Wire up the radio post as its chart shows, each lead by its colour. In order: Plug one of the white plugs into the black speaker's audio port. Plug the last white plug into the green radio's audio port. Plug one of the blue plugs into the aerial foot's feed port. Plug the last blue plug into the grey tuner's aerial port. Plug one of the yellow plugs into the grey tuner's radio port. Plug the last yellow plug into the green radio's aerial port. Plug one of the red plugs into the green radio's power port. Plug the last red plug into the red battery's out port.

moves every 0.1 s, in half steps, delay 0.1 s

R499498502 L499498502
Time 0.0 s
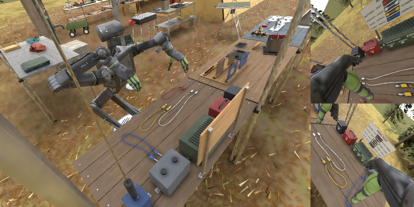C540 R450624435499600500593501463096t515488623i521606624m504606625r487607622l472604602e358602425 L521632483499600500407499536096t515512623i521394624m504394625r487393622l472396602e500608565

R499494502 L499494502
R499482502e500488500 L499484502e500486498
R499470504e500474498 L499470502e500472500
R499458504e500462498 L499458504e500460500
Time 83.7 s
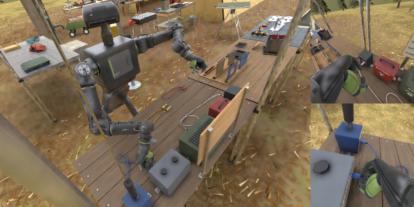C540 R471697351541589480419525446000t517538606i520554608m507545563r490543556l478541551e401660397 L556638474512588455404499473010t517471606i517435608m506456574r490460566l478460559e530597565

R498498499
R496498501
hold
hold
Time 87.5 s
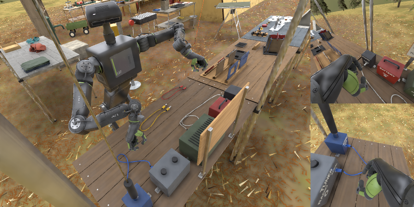C540 R462677376542589480420526446010t517529606i518565608m507544574r490540566l478539559e390640390 L561638486512589455404500472010t517471606i517435608m506456574r490460566l478460559e533597579

B473553501
B473554500
B474552500
B476547500
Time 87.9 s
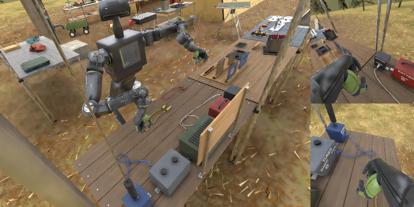C540 R470677402542589480420525445010t517529606i518565608m507544574r490540566l478539559e397640415 L569639513512588455404499472010t517471606i517435608m506456574r490460566l478460559e541597603

B480540500
B485530500
B491518501
B496507500
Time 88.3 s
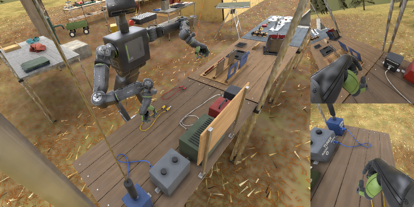C540 R475676418542588480420525445010t517529606i518565608m507544574r490540566l478539559e402640430 L573639528512588455404499472010t517471606i517435608m506456574r490460566l478460559e546597617

hold
hold
hold
hold
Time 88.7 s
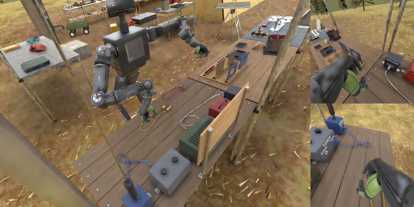C540 R474677416542589480420526446010t517529606i518565608m507544574r490540566l478539559e402640430 L573638526512589455404500473010t517471606i517435608m506456574r490460566l478460559e546597618

hold
hold
hold
hold
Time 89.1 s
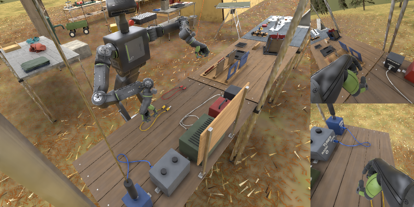C540 R475677417542589480420525445010t517529606i518565608m507544574r490540566l478539559e402640430 L573639528512588455404499472010t517471606i517435608m506456574r490460566l478460559e546597618

R502500508498490500500
R505502519498480500500
R510506533497466503500
R517508543493454504500
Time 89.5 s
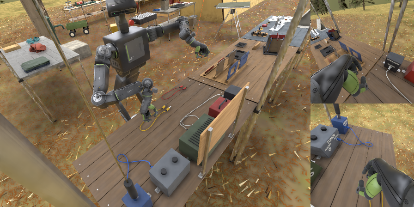C540 R476678421544589485429524434010t517529606i518565608m507544574r490540566l478539559e401640431 L573639527512589455404499472010t517471606i517435608m506456574r490460566l478460559e546597618

R518508547492446502500
R518508547492446502500e486492495
R520510549492446502500e488490495
R520510549492444500500e489492497
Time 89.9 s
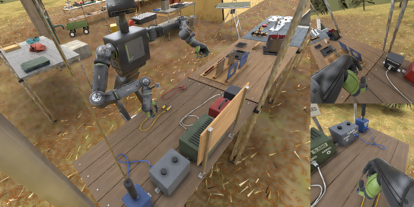C540 R481680431545589496457518412010t517529606i518565608m507544574r490540566l478539559e399639430 L573639527512589455404499472010t517471606i517435608m506456574r490460566l478460559e546597618

R520510549491444498500e485494498
R520508549493446498500e487496497
R521508550493446498500e487494497
R518510549493446498500e487494497
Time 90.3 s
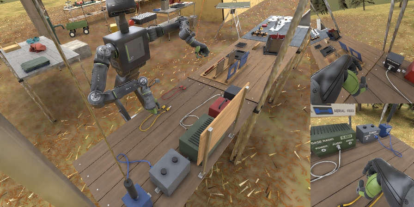C540 R487683444544589512502512401010t517529606i518565608m507544574r490540566l478539559e396638429 L573639527512589455404499472010t517471606i517435608m506456574r490460566l478460559e546597618

R520510549493446496500e489492497
R520510549493444496500
R520512549495444495500
R521520544494446493500
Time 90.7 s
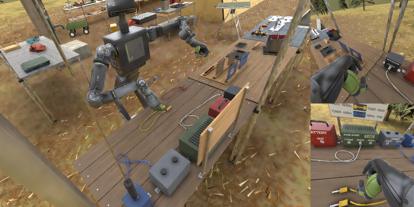C540 R491686455538589525544506410010t517529606i518565608m507544574r490540566l478539559e394636429 L573639527512589455404499472010t517471606i517435608m506456574r490460566l478460559e546597618

R517536537494448493500
R511548526496450493500
R505542513499460494500e493494498
R500530502499474496500e497490495
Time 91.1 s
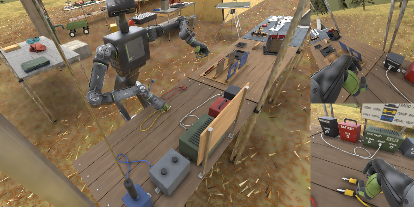C540 R494695461531588535573501432010t517529606i518565608m507544574r490540566l478539559e393636429 L573639527512589455404499472010t517471606i517435608m506456574r490460566l478460559e546597618

R498514499500488498500
hold
hold
hold
R501510504t500501500i500498500
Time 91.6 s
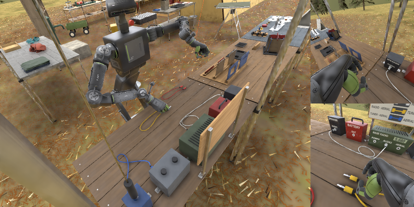C540 R494697461530588536577500436010t517529606i518565608m507544574r490540566l478539559e393635429 L573639527512589455404499472010t517471606i517435608m506456574r490460566l478460559e546597618

R502522510t501505499i501495498m500500498r500500498l501500499
R503526512500498500500t500502499i500498499m499500500r500500499l501500500
R505524511t501506498i501495498m500500498r500500498l500500499
R501524506t500499500i500499500m500500501r500500501l500500501
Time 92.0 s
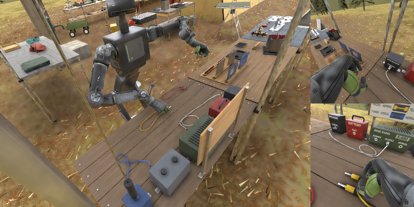C540 R495701463530588536577500436005t518532605i518561607m506544573r490540565l479539559e394638430 L573639527512589455404499472010t517471606i517435608m506456574r490460566l478460559e546597618

R499524502t501504499i501495499m500500499r500501499l500500499
R498518500t499498502i499503502m500500502r500500501l500500501
R498512500
Rt499497502
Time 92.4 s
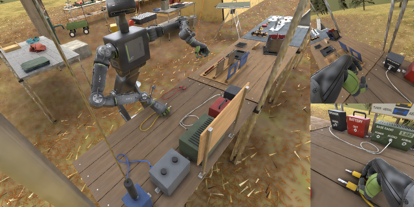C540 R496706464530588536577500437003t518534606i518560607m506543573r490540565l479539559e395642432 L573639527512589455404499472010t517471606i517435608m506456574r490460566l478460559e546597618

Rt500497501i500501500
hold
hold
hold
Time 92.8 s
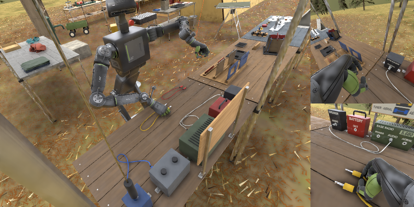C540 R496707464530588536577500437006t518532606i518562608m507543574r490540566l479539560e395642432 L573639527512589455404499472010t517471606i517435608m506456574r490460566l478460559e546597618

Rt500504500i501495500
hold
Rt500504500i501495500
Ri500495500
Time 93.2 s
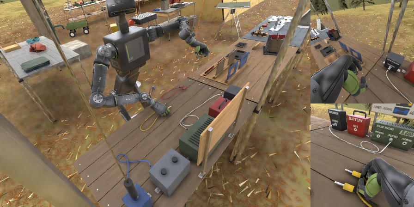C540 R495707464530588536577500437000t518535606i519557608m507543574r490540566l479539560e395642432 L573639527512589455404499472010t517471606i517435608m506456574r490460566l478460559e546597618

Rt499502500i500495500
Rt500502500i499500500
Rt500502498i501497498m500500499
Rt501507496i502492495m500500497r500500498l500500498
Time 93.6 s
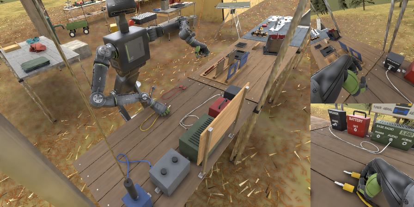C540 R496706464530588536577500437000t518536607i519556608m507543574r490540566l479539560e395642432 L573639527512589455404499472010t517471606i517435608m506456574r490460566l478460559e546597618

Rt501509495i502489494r500500497l501500497
Rt501505498i501493497m500500497
R498496500t500504498i500495498m500500497r500500497l501501497
R498490500m500500497r500500497
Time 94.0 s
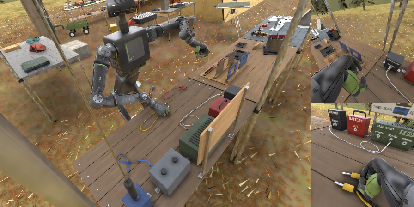C540 R496707464530588536577500436000t518536606i520553608m507544571r490540563l479539557e395642432 L573639527512589455404499472010t517471606i517435608m506456574r490460566l478460559e546597618

R498478500t501505498m500500497r500500497l500500498
R498460500i501494497m500500497r500500497l500500498e499478488
R498442500e500470484
R498430500m500500497r500501497l500501498e497464480
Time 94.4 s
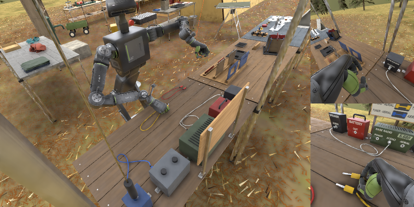C540 R495699464530588536577500436000t517536606i519553608m507544567r491540559l479540553e394638430 L573639527512588455404499472010t517471606i517435608m506456574r490460566l478460559e546597618

R498426500e500464482
R498442500e499472486
R498466500m500501498r499501499l500501499e500484492
R498482500
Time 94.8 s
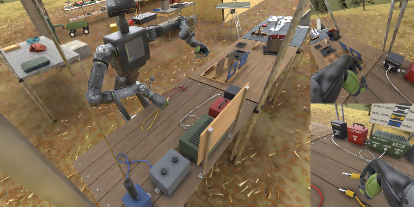C540 R495687464530588536577500436000t517536606i519553608m507544564r490541557l479541552e394632427 L573639527512589455404499472010t517471606i517435608m506456574r490460566l478460559e546597618

hold
Rr500502499
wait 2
R497500497
R492500485500508498500
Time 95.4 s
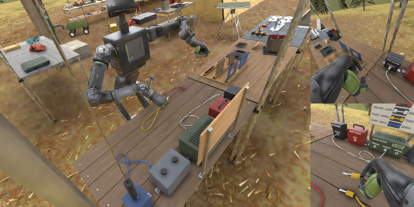C540 R495686464530588536577500436000t517536606i519553608m507545563r490543556l478542551e394632427 L573639527512589455404499472010t517471606i517435608m506456574r490460566l478460559e546597618

R484500467500520498500
R473500443500534500500
R466502422500546502500
R463502408500552500500e466494504
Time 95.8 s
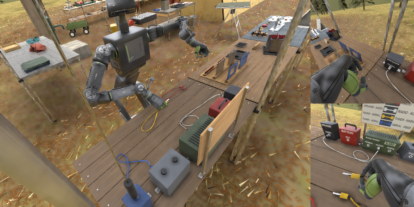C540 R492687454536588530564500423000t517536606i519553608m507545563r490543556l478542551e388632428 L573639527512589455404499472010t517471606i517435608m506456574r490460566l478460559e546597618

R460502405500554500500e472492503
R460502407500556500500e480496503
R463504408500556500500t501507497
R463502408500554502500i502493496
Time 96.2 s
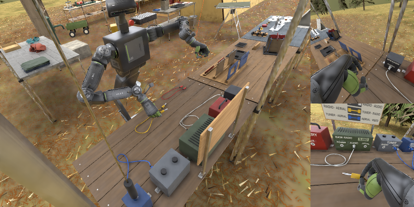C540 R485687435544588515532500405000t517536606i519553608m507545563r490543556l478542551e383631428 L573639527512589455404499472010t517471606i517435608m506456574r490460566l478460559e546597618

R463502408500554502500t501506498i501494497
R463502408498554500500t501506497
R463504410499554502500t501507497e512500497
R465502408500554502500e519500495
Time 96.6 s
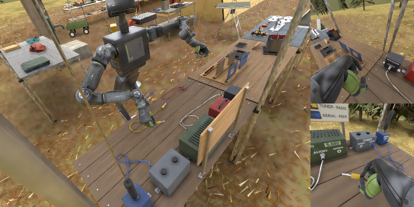C540 R475689411546589494486500401000t517536606i519553608m507545563r490543556l478542551e383631429 L573639527512589455404499472010t517471606i517435608m506456574r490460566l478460559e546597618

R467502407500554500500e524504496
R475512407500554500500
R486520411500554502500t501508496i501492495
R505532427500554502500t501509496i502491495
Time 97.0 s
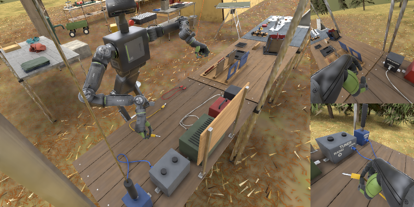C540 R469690392540589478451501413000t517536606i519553608m507545563r490543556l478542551e387633428 L573639527512589455404499472010t517471606i517435608m506456574r490460566l478460559e546597618

R522538447500550500500t501510495i502490494
R523530469500540500500t502512494
R517518485499526502500t502513493i502488492
R512506491498512500500t502511494i502490493
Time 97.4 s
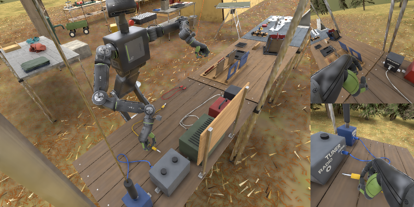C540 R472698379528590466422501438000t517536606i520552608m507545563r490543556l478542551e407640431 L573639527512589455404499472010t517471606i517435608m506456574r490460566l478460559e546597618

R508500492t501507497i500493496l500500499
R505498495t501506497i501494497
R501498498
R501498498
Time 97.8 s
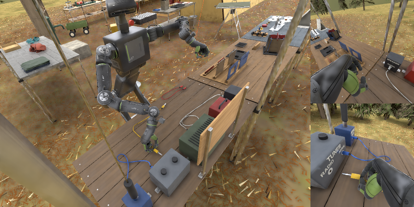C540 R474699377527589464420500440000t517536607i519553608m507545563r490543556l478542551e410640431 L573639527512589455404499472010t517471606i517435608m506456574r490460566l478460559e546597618

hold
hold
hold
hold
R507494494502504501500
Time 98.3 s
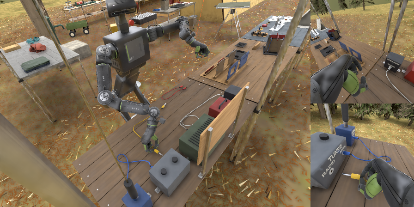C540 R474699377527589464420500440000t517536607i519553608m507545563r490543556l478542550e410640431 L573639527512589455404499472010t517471606i517435608m506456574r490460566l478460559e546597618

R518490489503506503500
R524488488503508503500e546486503
R521488486503506503500
R516490488502504501500
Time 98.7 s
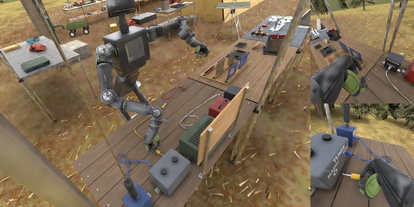C540 R477698375524591465418500443000t517536607i519553608m507545563r490543556l478542550e417639431 L573639527512589455404499472010t517471606i517435608m506456574r490460566l478460559e546597618

R508496492500502500500
R504498493
R504498493
R505496495
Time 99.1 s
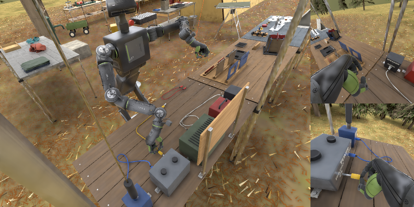C540 R480697372523591465417500445000t517536607i519553608m507545563r490543556l478542550e422637432 L573639527512589455404499472010t517471606i517435608m506456574r490460566l478460559e546597618

R503496497
R500498498
hold
R498498500
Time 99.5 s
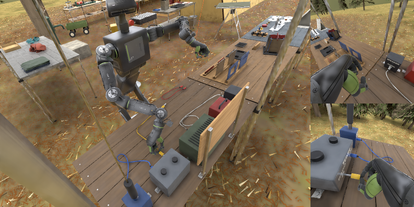C540 R481697371523591465417500445000t517536607i519553608m507545563r490543556l478542550e423637432 L573639527512589455404499472010t517471606i517435608m506456574r490460566l478460559e546597618

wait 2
R501498498
R505498495498500499500
R506498492
R506498492
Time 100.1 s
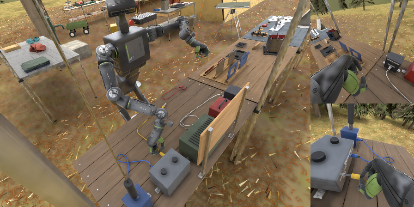C540 R482697370523591464417499445000t517536607i519553608m507545563r490543556l478542550e425637433 L573639527512589455404499472010t517471606i517435608m506456574r490460566l478460559e546597618

R506496492500500498500
R508496492i501493496
R510496491t502508496i502492495 L498498500
R510496491t502510495i502491494
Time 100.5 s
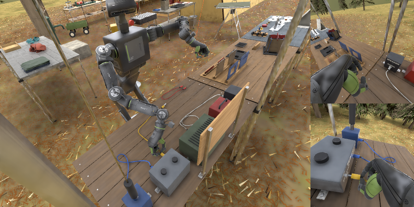C540 R484697369523590464416500445000t516536607i519553608m507545563r490543556l478542550e427637433 L573639527512588455404499472010t517471606i517435608m506456574r490460566l478460559e546597618

R510494491t502511495i501490494
R516492490t502512494i500489493
R517494487t503513493i501488493
R516494488
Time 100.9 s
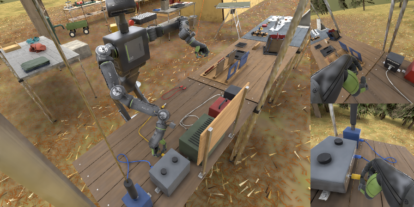C540 R485697367523590464416500445000t516537606i519552608m507545563r490543556l478542550e431636435 L573638527512588455404499472010t517471606i517435608m506456574r490460566l478460559e546597618

R512494491
R511494493
hold
hold
